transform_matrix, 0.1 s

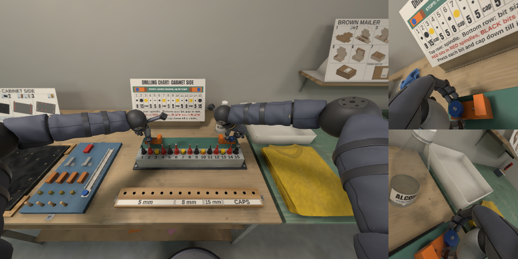R 610 -197 102, 0 -1 -100, 51 -86 1, 38, tips 15 20 124, 24 73 125, 7 74 125, -10 40 66, -22 40 58. L 611 233 104, 0 0 -100, -92 -39 0, 39, tips 15 -20 124, 24 -73 125, 6 -74 125, -10 -40 64, -21 -39 59. Base. Camera 134 0 582, 75 0 -66, -1 -100 0
right matrix: 0.861 0.509 0.003 0.610 0.509 -0.861 -0.007 -0.197 -0.001 0.007 -1.000 0.102; gripper: 0.038; thumb: 0.015 0.020 0.124; index: 0.024 0.073 0.125; middle: 0.007 0.074 0.125; ring: -0.010 0.040 0.066; little: -0.022 0.040 0.058
left matrix: 0.392 -0.920 0.002 0.611 -0.920 -0.392 -0.004 0.233 0.005 0.000 -1.000 0.104; gripper: 0.039; thumb: 0.015 -0.020 0.124; index: 0.024 -0.073 0.125; middle: 0.006 -0.074 0.125; ring: -0.010 -0.040 0.064; little: -0.021 -0.039 0.059
base: 0.000 0.000 0.000

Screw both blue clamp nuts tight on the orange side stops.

right matrix: 0.557 0.830 -0.001 0.611 0.830 -0.557 -0.002 -0.198 -0.003 0.000 -1.000 0.102; thumb: 0.014 0.020 0.124; little: -0.022 0.040 0.059
left matrix: 0.761 -0.648 0.000 0.612 -0.648 -0.761 -0.004 0.233 0.003 0.003 -1.000 0.103; middle: 0.006 -0.073 0.125; ring: -0.010 -0.040 0.066
